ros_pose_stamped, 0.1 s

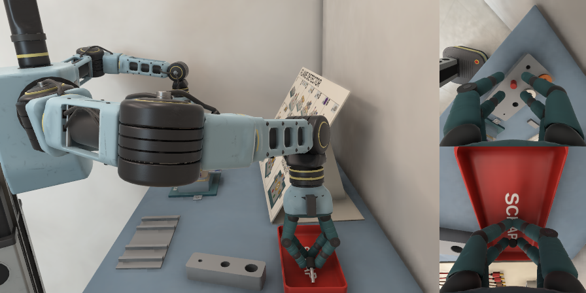R 434 -428 26, -10 -17 -98, 86 -51 0, 0, tips 19 -6 131, 19 7 130, -19 14 131, -19 -14 131. L 483 339 82, 0 0 -100, 97 23 0, 26, tips 19 21 131, 19 -21 131, -19 -21 131, -19 21 131. Base. Camera 82 -861 423, 39 87 -31, 90 -43 -8
right_pose: {position: {x: 0.4339, y: -0.4280, z: 0.0259}, orientation: {x: 0.865, y: 0.491, z: -0.086, w: 0.049}}
right_gripper: {position: 0.0000}
right_thumb: {thumb_x: 0.0186, thumb_y: -0.0059, thumb_z: 0.1305}
right_index: {index_x: 0.0186, index_y: 0.0072, index_z: 0.1302}
right_middle: {middle_x: -0.0186, middle_y: 0.0135, middle_z: 0.1308}
right_ring: {ring_x: -0.0186, ring_y: -0.0135, ring_z: 0.1308}
left_pose: {position: {x: 0.4833, y: 0.3393, z: 0.0815}, orientation: {x: 0.619, y: 0.786, z: 0.001, w: 0.002}}
left_gripper: {position: 0.0256}
left_thumb: {thumb_x: 0.0186, thumb_y: 0.0209, thumb_z: 0.1313}
left_index: {index_x: 0.0186, index_y: -0.0209, index_z: 0.1309}
left_middle: {middle_x: -0.0186, middle_y: -0.0209, middle_z: 0.1309}
left_ring: {ring_x: -0.0186, ring_y: 0.0209, ring_z: 0.1309}
base: {forward: 0.0000, left: 0.0000, turn_left: 0.000}

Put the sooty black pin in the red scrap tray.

right_pose: {position: {x: 0.4345, y: -0.4263, z: 0.0241}, orientation: {x: 0.865, y: 0.492, z: -0.085, w: 0.049}}
right_thumb: {thumb_x: 0.0186, thumb_y: -0.0039, thumb_z: 0.1297}
right_index: {index_x: 0.0186, index_y: 0.0038, index_z: 0.1286}
right_middle: {middle_x: -0.0186, middle_y: 0.0076, middle_z: 0.1289}
right_ring: {ring_x: -0.0186, ring_y: -0.0075, ring_z: 0.1288}
left_pose: {position: {x: 0.4833, y: 0.3391, z: 0.0816}, orientation: {x: 0.619, y: 0.786, z: 0.001, w: 0.002}}
left_gripper: {position: 0.0261}
left_thumb: {thumb_x: 0.0186, thumb_y: 0.0211, thumb_z: 0.1313}
left_index: {index_x: 0.0186, index_y: -0.0212, index_z: 0.1310}
left_middle: {middle_x: -0.0186, middle_y: -0.0212, middle_z: 0.1310}
left_ring: {ring_x: -0.0186, ring_y: 0.0212, ring_z: 0.1309}
base: {forward: -0.0001, left: 0.0001, turn_left: 0.000}
